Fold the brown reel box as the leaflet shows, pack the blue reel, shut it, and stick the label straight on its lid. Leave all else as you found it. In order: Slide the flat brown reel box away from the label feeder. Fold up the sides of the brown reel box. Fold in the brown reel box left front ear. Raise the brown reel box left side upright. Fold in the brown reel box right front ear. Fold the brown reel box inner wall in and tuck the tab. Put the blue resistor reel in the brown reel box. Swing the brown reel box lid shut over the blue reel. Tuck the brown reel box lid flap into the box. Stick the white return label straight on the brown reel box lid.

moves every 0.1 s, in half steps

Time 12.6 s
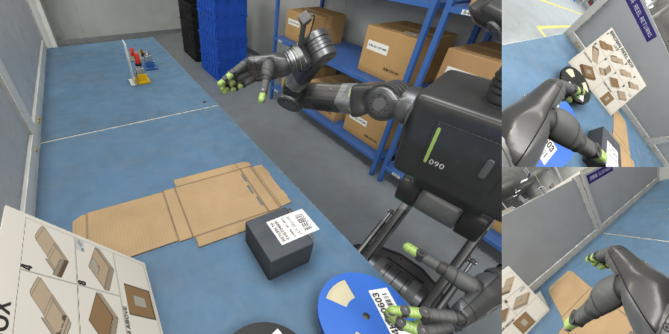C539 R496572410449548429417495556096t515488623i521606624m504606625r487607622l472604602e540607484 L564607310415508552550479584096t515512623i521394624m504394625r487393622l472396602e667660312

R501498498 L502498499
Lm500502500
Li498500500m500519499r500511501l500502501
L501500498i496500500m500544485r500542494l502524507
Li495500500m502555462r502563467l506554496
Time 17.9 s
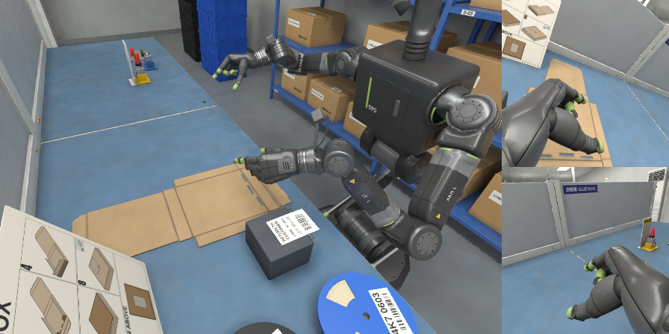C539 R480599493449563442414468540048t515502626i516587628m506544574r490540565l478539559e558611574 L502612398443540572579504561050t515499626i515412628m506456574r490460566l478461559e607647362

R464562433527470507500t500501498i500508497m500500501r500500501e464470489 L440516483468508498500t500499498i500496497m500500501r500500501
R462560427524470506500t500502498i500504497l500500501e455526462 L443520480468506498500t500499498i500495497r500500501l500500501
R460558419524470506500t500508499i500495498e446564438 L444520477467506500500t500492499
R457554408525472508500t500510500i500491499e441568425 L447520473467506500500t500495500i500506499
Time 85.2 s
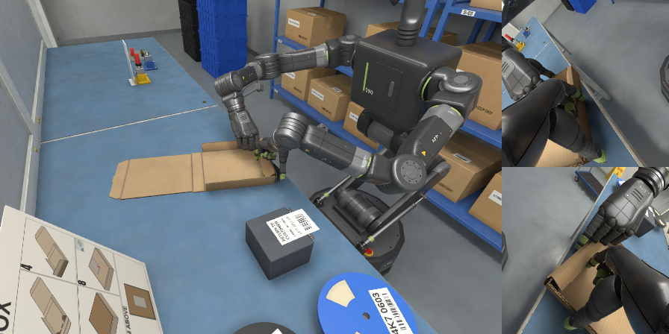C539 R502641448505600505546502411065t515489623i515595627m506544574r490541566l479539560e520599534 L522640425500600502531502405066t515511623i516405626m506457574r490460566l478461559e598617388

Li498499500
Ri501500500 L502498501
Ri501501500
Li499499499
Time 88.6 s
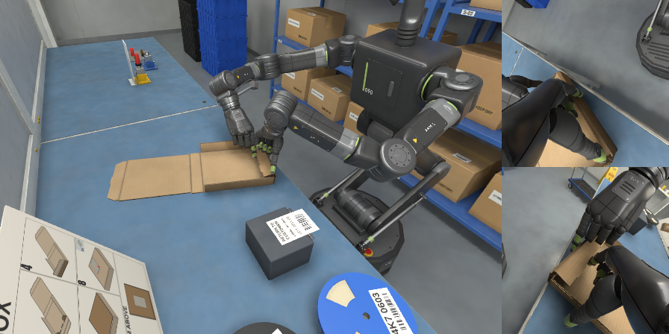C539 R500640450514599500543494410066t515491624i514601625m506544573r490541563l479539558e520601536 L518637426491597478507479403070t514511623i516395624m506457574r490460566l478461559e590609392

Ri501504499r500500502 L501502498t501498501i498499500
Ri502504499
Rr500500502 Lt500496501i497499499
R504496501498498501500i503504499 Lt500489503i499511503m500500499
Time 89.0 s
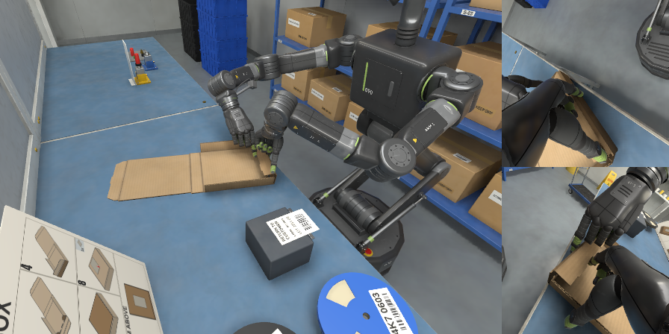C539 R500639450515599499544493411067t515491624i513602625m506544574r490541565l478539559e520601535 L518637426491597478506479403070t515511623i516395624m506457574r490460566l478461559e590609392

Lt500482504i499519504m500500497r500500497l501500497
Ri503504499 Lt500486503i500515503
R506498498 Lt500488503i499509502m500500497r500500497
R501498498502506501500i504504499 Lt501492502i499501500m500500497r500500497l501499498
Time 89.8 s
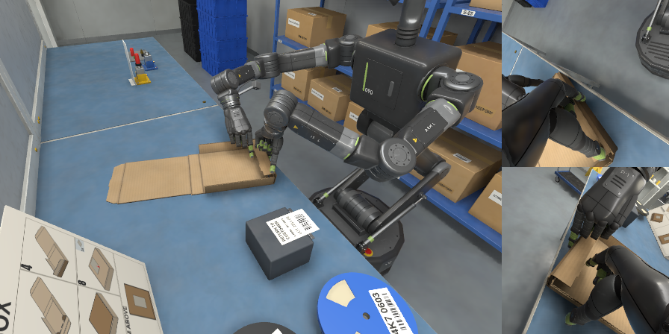C539 R499640450513599500532496405062t515494625i517598626m506544574r490541566l478540559e520600539 L518637426491597478507478403062t514508624i516406627m506457568r490460560l479460554e590608392

R503502503514528505500t500504500i499495499 Lt501499500i499494498m500500502r500499502l500500501
R504510501522522505500 Ll500500502
R505514495531514506500t500504500 Lm500501503r500500502l500500503
R504512493528506505500t500506500i500497500r500500499 L511494495499506504500i499496499m500500502r500500502
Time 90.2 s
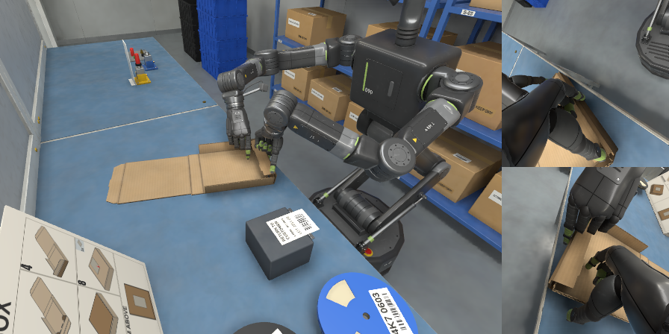C539 R499642451510599513514512402053t515500625i515591626m506544574r490541566l478540559e519597538 L518637426491597478507478403064t514509624i516404627m506456570r490459562l478460556e590609392

Rt500518500i500485500m500500497r500500497l501500498 L524480490497516513500i499497499m500500502
Rt501528498i501474498 L527472476506518515500t501486503i500510501
Rt500497500i500503500m500500501r500500501l500500501 L517470462521514511500t501471503i501529502m500500499r500500499l501500499
R503508503502500501500t500488500i500513500 L506478453535510505500t502455499i503544497m500500497r499500497l500500498
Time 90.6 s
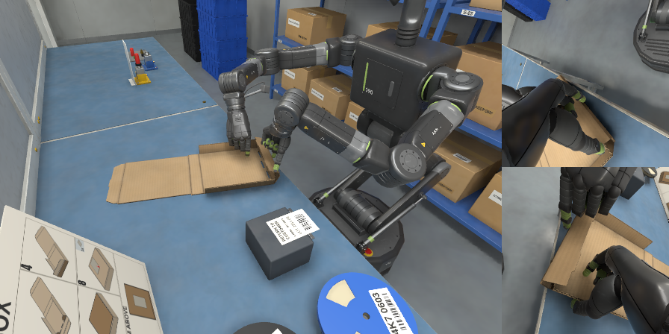C539 R499642451509598519512518402028t515515625i516573625m506544572r490540564l479539558e519595535 L522632422480597484498483401045t516495627i516414628m506456571r490459563l479460557e595610386

Rt499483499i499523499 L500486452538506502500t502460495i503538493m500500497l500500498
Rt500493499i499522498 L498494459537504501500t499511498i498488498m500500504r500500502l500500502
Rt500500499i499521498 L493502467537502501500t498525500i497472502r500499504
Rt500502500i499519497 L491508475539500498500t498509500i497491501m500500505l500500502
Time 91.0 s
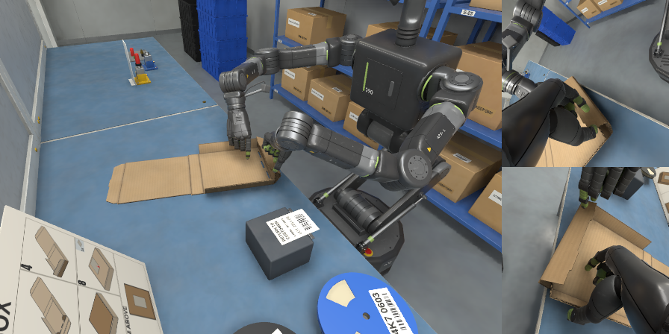C539 R499641451508598519512518402051t515501624i515589625m506544574r490541566l478539560e519595536 L521631415479597511495510401025t515481626i516425626m506457573r490459563l478460557e597612385

Ri499516497 L492514479539500498500t499498499i499503499r500500502l500500501
L493516483537502499500t500500499i500500499
L496518486537502499500t500511500i500488500r500501501
R505508495i499508499 L496516499526502497500t500513500i500485500r500501501l501501501
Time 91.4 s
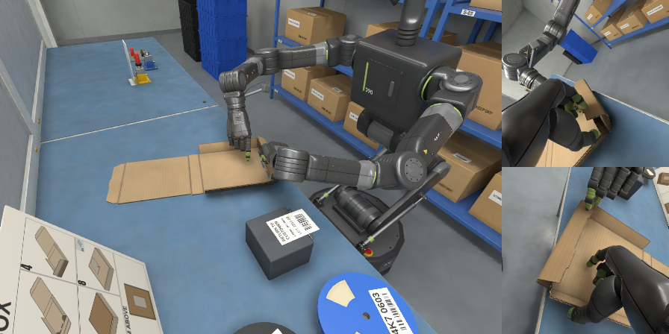C539 R499641450508598518512517402053t515502624i515597624m506544574r490541566l478539560e519595536 L519634412480591537494537407028t515482624i515422625m506457574r490459565l478460558e596614388

R505508488i499506499 L496510516t500513500i500487500
R508510481i499505499 L495502526502500499500t501510499i501491499
R509510479t500504501i500499501 L496500530t501507499i500501500
R508510483502500499500t500513501i500490502m500500498r500500498l501500498 L498500523t501500500i500504500
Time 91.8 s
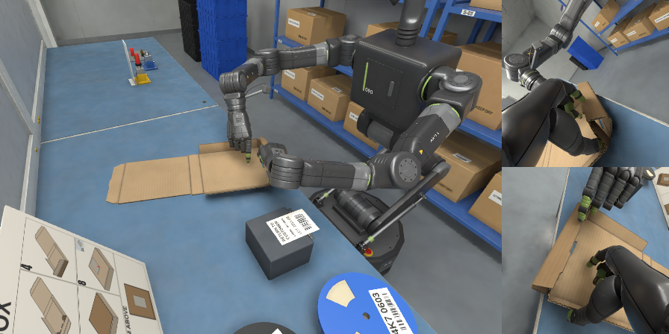C539 R499641448508598518512517402055t515499624i514595625m506544574r490541566l478539560e519595533 L518635417481589542494542409047t515495624i515409625m506457574r490460566l479461559e595616390

R506510490t501521500i501483501m500500497r500500497 L501498510t500498500
Rt501528499i502478500m500500497l501500497 Lt500497500i500503500
Rt501528498i502476499m500500497r500500497
Rt501525498i501486498m500500497r500500497l500500498
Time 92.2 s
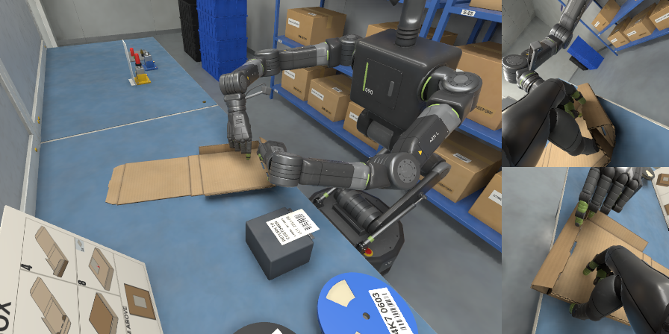C539 R499641447509598518512517402036t515509625i516577626m506544571r490541563l479540557e519595532 L518635418481589542494542409043t515493624i515413625m506457574r490460566l479461559e595616390

Rt502521497i501490497m500500497l500500498
Rt501514498i500496498m500500497r500500497l500500498
R504500501t501508499i500499500 L499496498t500499501
R503492505t500495501i499509502m500500501r499500500l501500500 L491486490
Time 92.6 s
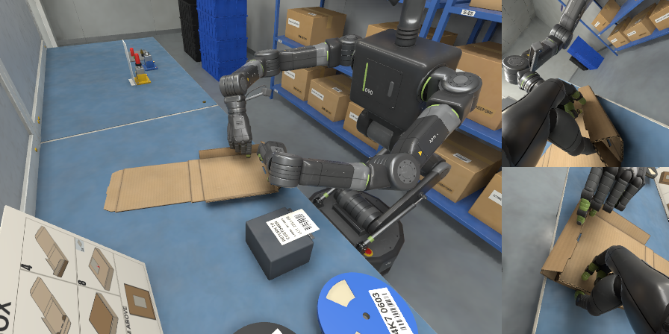C539 R500642446509598519512518402010t515529623i516565624m506544567r491540560l479540554e519596532 L518635417481589542494542409043t515493624i515414625m506457574r490460566l479461559e595616390

R501488512t500479502i499521502m500501503r499501503l500500503 L484476479
R499488519t500472501i499527501m500500506r500500504 L490470470
R496490524t500477500m500500505l500500503 L503472464
R496490524i500513499m500499504r500500502 L514478459
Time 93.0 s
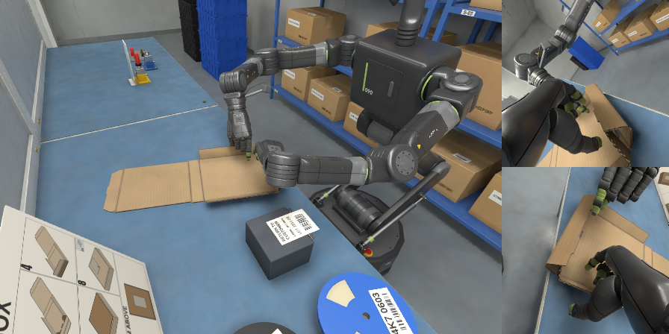C539 R499641450509598519512518402049t515504625i515591626m506544573r490540563l479540557e519595535 L516630412481589542494542409042t515492625i515414625m506457574r490460566l479461559e591609390

R499490519i500504500r500500502l500500502 L518488460
R501494510i500501500r500500502 L514494474i500499500
Ri500498500
R501498502
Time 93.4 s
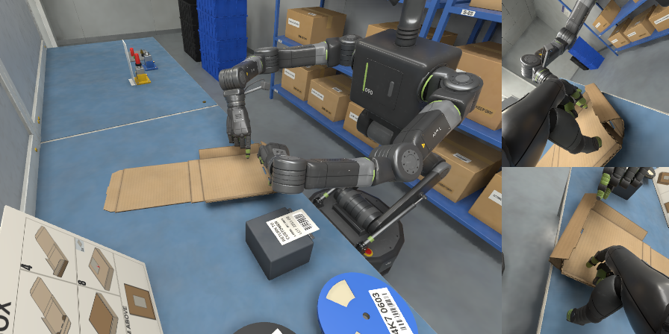C539 R499640452509598519512518402055t515499624i515595625m506543574r490540566l478540559e519594537 L518629406481589542494542409042t515492625i515414625m506457574r490460566l479461559e592608388

hold
hold
hold
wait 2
R504498499
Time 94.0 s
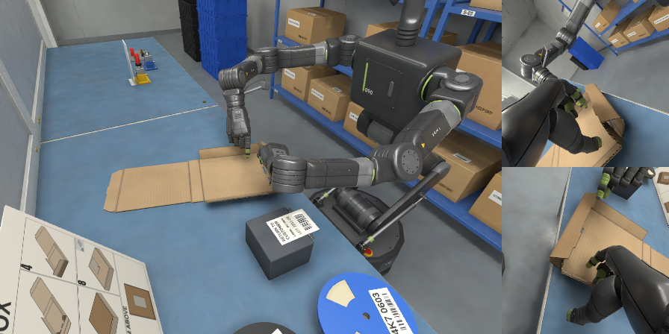C539 R499640452509598519512518402054t515499624i515594625m506543574r490540566l478540559e519594537 L518629406481589542494542409042t515492625i515414625m506457574r490460566l479461559e592608388

hold
hold
R502498501
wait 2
R503498489494500500500t500504500i500496500 L502498499495488495500t500504499i500497500e513504488
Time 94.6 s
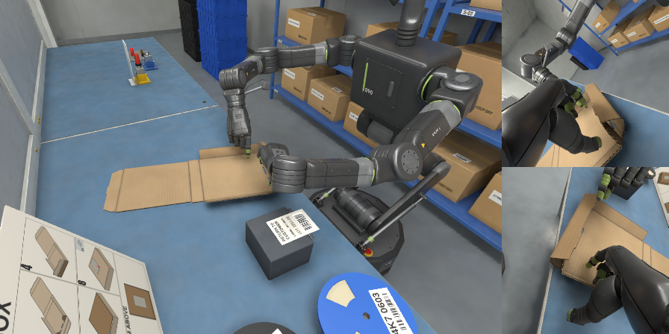C539 R499640452509598519512518402054t515499624i515594625m506543574r490540566l478540559e519594537 L518629406481589542494542409042t515492625i515414625m506457574r490460566l479461559e592608388

R506500476487500497500t500507501i500494501m500500499 L499500498489476490500i500496500
R508502469483500498500t501521500i501480500m500500497r500500498l501500498 L497502497484470488500t500506500i500495500
R507502473483500498500t500504500i500496500m500501500r500500501l501500500 L495502497484470488500t500502500i500498500
R504500484487500499500i500502499m500500501r500500501 L495502497487468489500t500506500i500495500
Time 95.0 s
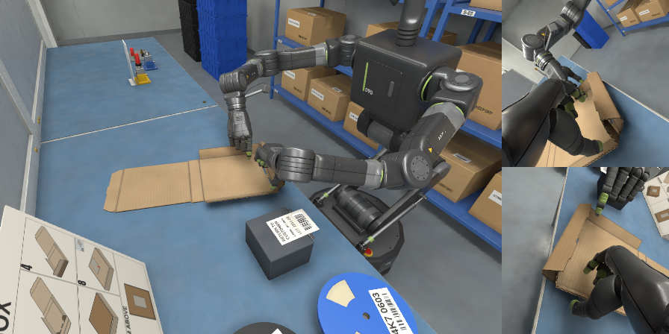C539 R500640446510599508512506401036t516511625i516582626m506544573r490540565l479539559e519597537 L516630405482594528517531407050t515498624i515409625m506457574r490460566l479461559e597610384

Rt499496500i499505500 L495506497487468489500t500502500i500498500
Rt499499500i499501500 L495510495489468488500t500507500i500494500
L493518496493470487500
L494534493503472489500
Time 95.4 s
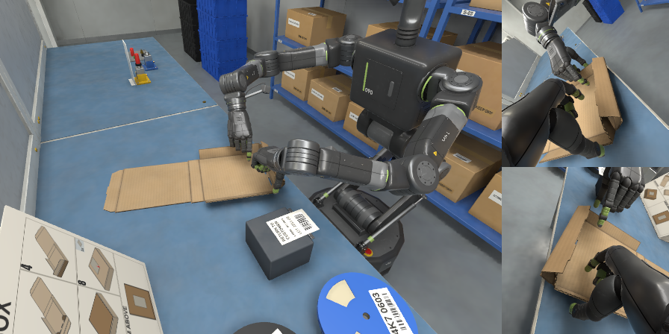C539 R500640445510599506512505401041t515508625i515585626m506543574r490540566l479540559e519598537 L515633403486597518540523411060t515505624i515402625m506457574r490460566l479461559e601613382

L496544493513478493500
L500534494512486497500
hold
hold
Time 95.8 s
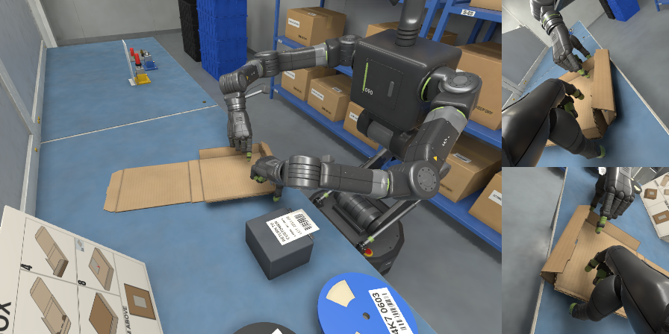C539 R500640445510599507512505401041t515508625i515585626m506543574r490540566l479540559e519598537 L515639402486596523548527417061t515505624i515402625m506457574r490460566l479461559e603617382

hold
hold
R503500489502502499500 L499498511
R507502480504502501500 L495496520
R507504473509502502500 L495494526498500499500
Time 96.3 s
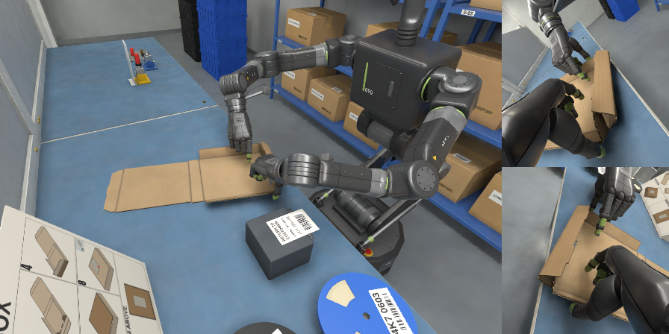C539 R500641443511599508511507401041t515508625i515585626m506543574r490540566l479540559e519598534 L514639404486596523548527417061t515505624i515402625m506457574r490460566l479461559e603617383

R506504476513500503500 L496490526493500498500t500499500
R506504482519500503500 L499492519
R505506488524500504500t501503500 L499496513498500499500t501496501
R503508495519500501500t501502500i501500500 L499496513497500497500t502495501
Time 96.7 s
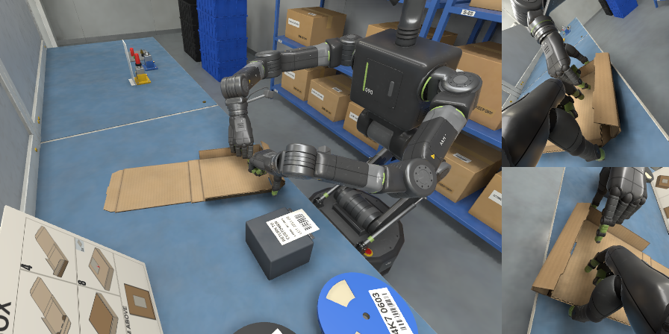C539 R501641440509598519511518402044t514505624i515583625m506543574r490540566l479540559e520594526 L513638407487597520548524416064t513508623i515402625m506457574r490460566l479461559e602616384

Rm500500499r500500499 L497494519495500497500t502494501
Ri500501500l500500499 L495494526495500497500t503493502e490490503
R503510505t500503500 L495494526
R503510505504500501500m500500499r500500499 L497496519t503493502
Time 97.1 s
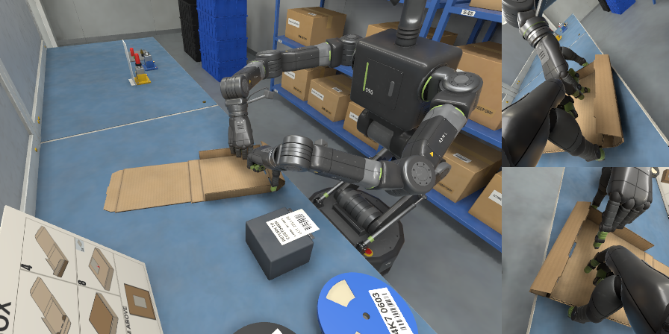C539 R501641439509597522511521403044t515503624i515582625m506543573r490540565l479540559e520594523 L513637411490598517549520415064t514508624i515402625m506457574r490460566l479461559e600615384

Lt503491502
hold
Lt504490502
Lt504489502
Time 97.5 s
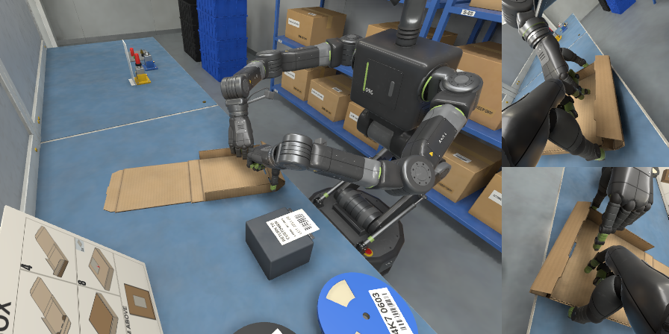C539 R501641439509597522511521403044t515503624i515582625m506543573r490540565l479540558e520594523 L512637411490598517549520415064t514508624i515402625m506457574r490460566l479461559e600615384

hold
Lt504489502
Ri500502500 L502498506502502501500t504488502
L505494505509510510500
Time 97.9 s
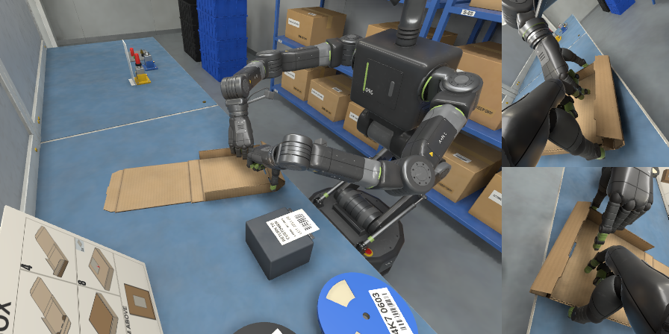C539 R501641439509597522511521403044t515503624i515582625m506543573r490540565l479540558e520594524 L512637411489598517548520415063t514507624i515402625m506457574r490460566l479461559e600615384

L512490505516518521500t504488502
L516488504519524526500t504488502
L518488504519526526500t504488502
L518490504517530525500t503488502
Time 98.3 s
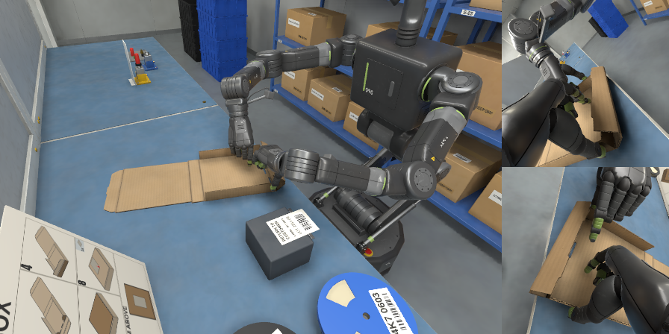C539 R501641439509597522511521403044t515503624i515581625m506543573r490540565l479540558e520594524 L515635411477592532528538412061t516506624i515402625m506457574r490460566l479461559e603618384

L518492506510532524500t503488502
L519496509501534520500
L520500511494536516500t502488502
L517502510485536512500
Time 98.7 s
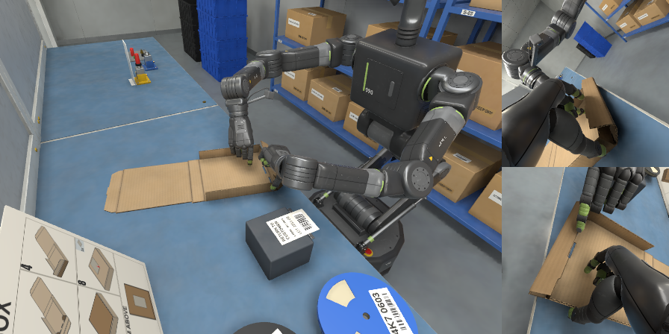C539 R501641440509597522511521403045t515502624i515581625m506543573r490540565l479540558e520594524 L518634412473589537504540408060t517505625i515402625m506457574r490460566l479461559e601618385

L515506510480534509500
L516506512478534510500t501489501
L514508513477530508500t500489501
L505506513483508505500t500489501
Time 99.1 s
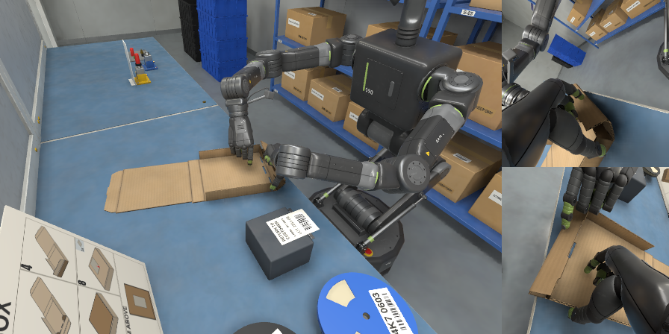C539 R501641440509597522511522403045t515502624i515581625m506543573r490540565l479540558e520594524 L521636412474592529481525405060t517504624i515402625m506457574r490460566l479461559e598615386

L495506514488484501500
L488502511497468497500t499489501
L484500510504464493500
L482500509503464489500t499489501
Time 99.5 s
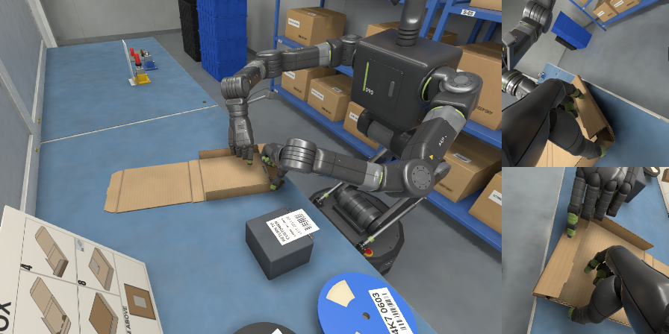C539 R501641440509597523511522403045t514502624i515581625m506543573r490540565l479540558e520594524 L519637413472594520501521402061t516505624i515401625m506457574r490460566l479461559e601617385

L484500508501466489500t499489502
L487500507500478494500e505500495
Lt498488502
Li499502501
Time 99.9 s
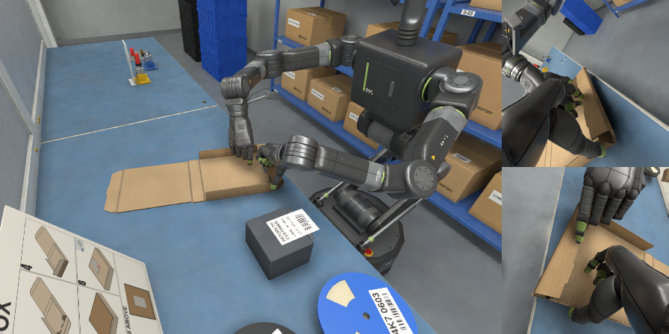C539 R501641440509597522511522403045t514502624i515581625m506543573r490540565l479540558e520594523 L517637413474595516515521403062t516505624i515401625m506457574r490460566l479461559e602618384

hold
hold
Li500502500
Lt498491501i500501500
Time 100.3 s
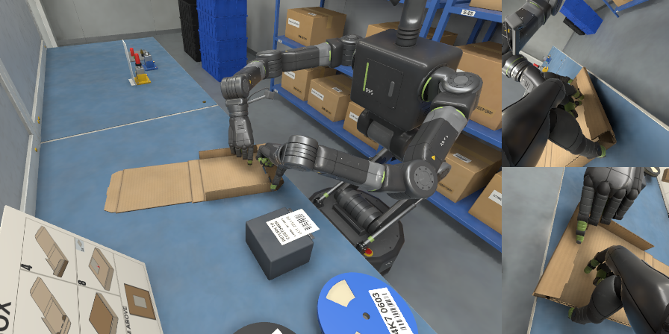C539 R501641440509597522511522403045t514502624i515581625m506543573r490540565l479540558e520594523 L517637413474595516515521403061t516505624i514402626m506457574r490460566l479461559e602618384

L500498506508498500500t499496501m500500499r500500499
L501492504521496501500t499497500i501500500l500500499
L504488501530500504500t499497501m500500498
L510488499529510507500r500500499
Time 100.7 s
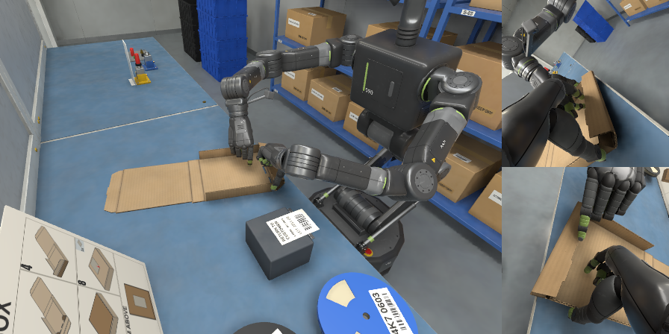C539 R501641440509597522511521403045t514502624i515581625m506543573r490540565l479540558e520594523 L517635413472592529515534407066t515510623i515402626m506457573r490460565l479461558e603620384

L513492501521522509500t500495501m500500501r500500501l500500501
L515496502509530512500t501493502
L516500506499532513500t501492502
L516504506491532513500t501490502
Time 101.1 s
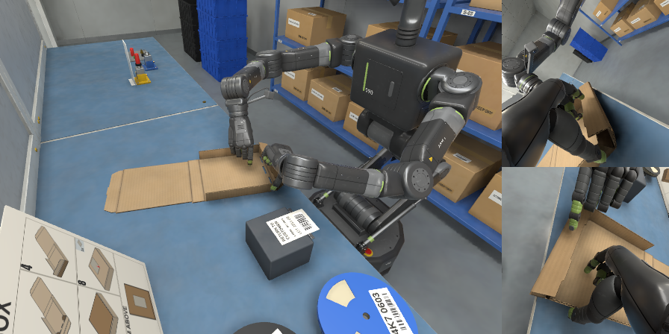C539 R501641440509597522511522403045t514502624i515581625m506543573r490540565l479540558e520594524 L520635413472588538495538408068t514512623i515402625m506457574r490460566l478461559e602619385

L515506509485530514500
L515508509481528515500t501488503
L513508511477524514500t501486503
L511510512472520512500t501485503
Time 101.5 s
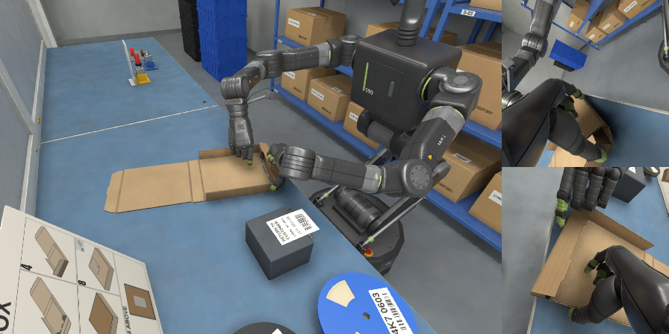C539 R501641439509597523511522403045t514502624i515581625m506543573r490540565l479540558e520594524 L523637413469590530475522406066t515511623i515402625m506457574r490460566l478461559e600617385

L509512512470516512500t501485503
L507512513470512510500t500484503
L504510514477500506500t500484502
L493504514488482501500t500483502
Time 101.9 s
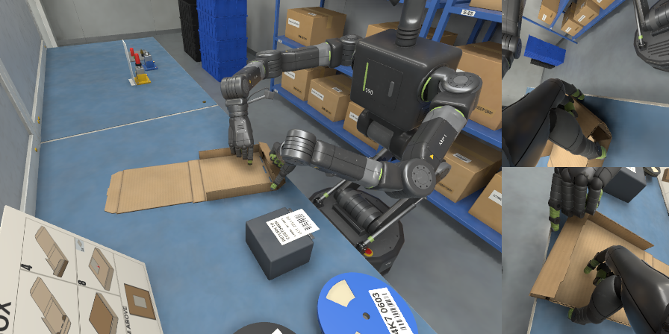C539 R501641440509597523511522403045t514501624i516579625m506543573r490540565l479540558e520594524 L523639414465593513472503404061t517506624i515402625m506457574r490460566l478461559e602617384

L488498511501470498500
L486494510511466495500t498486502
L484494508513466495500t498486502i499500500
L484494508509466496500
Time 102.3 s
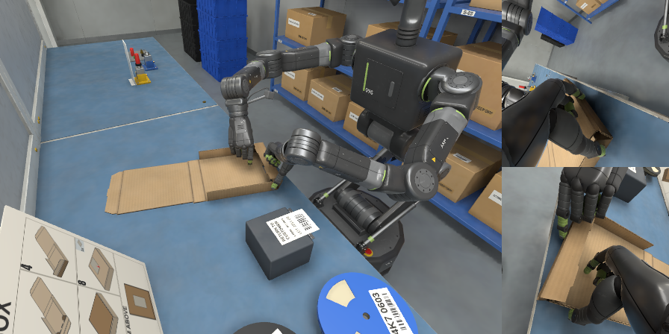C539 R501641440509597523511522403045t514501624i516579625m506543573r490540565l479540558e520594524 L520638414466593509495508400060t516504625i517401626m506457574r490460566l478461559e604619384

L486496508508472498500t498487501i498501500e511506495
L492498508504484501500
Li497500499
Lt498488501
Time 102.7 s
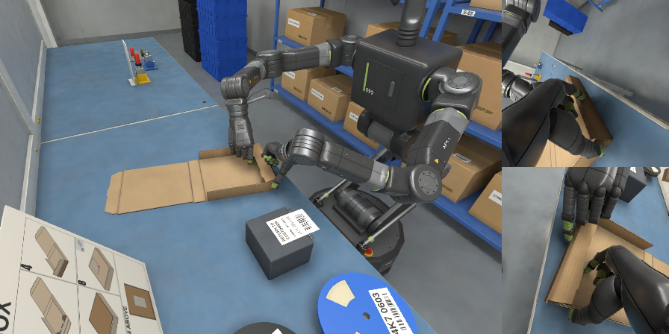C539 R501641440509597523511522403045t514501624i516579625m506543573r490540565l479540558e520594524 L520638414465593508505510401059t515504624i517403626m506457574r490460566l478461559e606620382

L496498507i496499499
Li496500500
Lt499489502
L496496507502498501500
L495494505508494500500i496499499
L495494505515490500500t499489501
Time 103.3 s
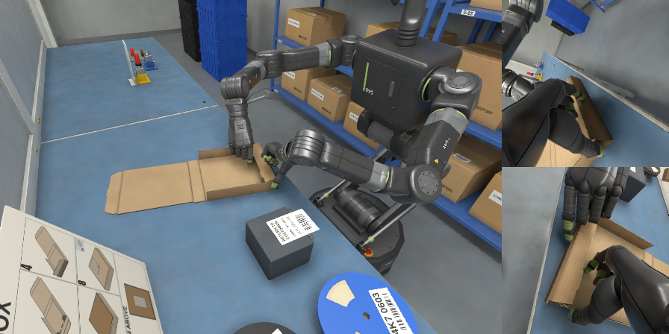C539 R501641440509597523511522403045t513501624i515579625m506543573r490540565l479540558e520594524 L519638414465593510507513401060t514504625i516402626m506457574r490460566l478461559e606620382

L493492504514486498500i495499499
L490492503512482497500
L488492503508486498500t503489501i494500499
hold
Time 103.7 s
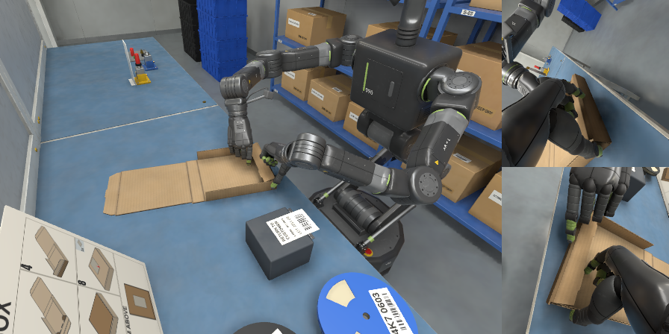C539 R500641440508597523510522403046t512500624i515579624m506543573r490540565l479540558e520594524 L519638414467593513514518403060t511503624i518400625m506457574r490460566l478461559e607622383

Lt505491502i493502500
Li493503500
Lt505491502i492503500
Lt506491501
Li491503499
R505504503496498499500 L495496503500498500500t506491501
R500498508481496497500 L497496503498502501500i491503499
